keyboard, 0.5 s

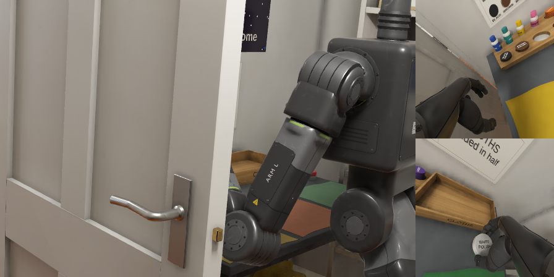R 301 442 2007, 0 100 0, -44 0 90, 46, tips 15 15 124, 24 76 125, 6 77 125, -10 42 56, -22 42 51. L -88 436 1460, 0 100 0, 85 0 -53, 57, tips 15 -11 124, 24 -83 125, 6 -83 126, -10 -40 66, -21 -39 60. Base. Camera 537, 2 20 98, 100 -8 0

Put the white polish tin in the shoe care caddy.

R> a64 r1 s54 k1 q12 x15
